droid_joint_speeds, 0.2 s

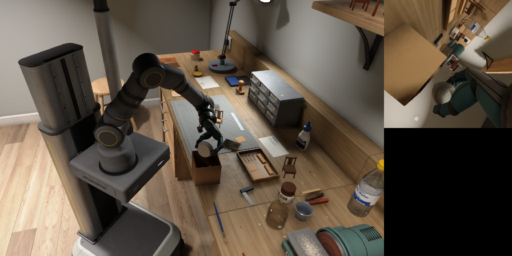R joints -29 28 29 115 -79 105 60, 373 118 137, -1 -99 -17, 100 -1 -1, 50, tips 13 9 105, 18 73 106, 3 71 105. Torso joints 434. Camera 683 -513 750, -40 69 -60, 86 51 1

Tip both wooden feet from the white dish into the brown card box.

[0.01, -0.15, 0.15, -0.01, 0.19, -0.17, -0.03, 0.56, 0.000, 0.000, 0.000, 0.000, 0.000, 0.000, 0.000, 0.000, 0.000, 0.000]
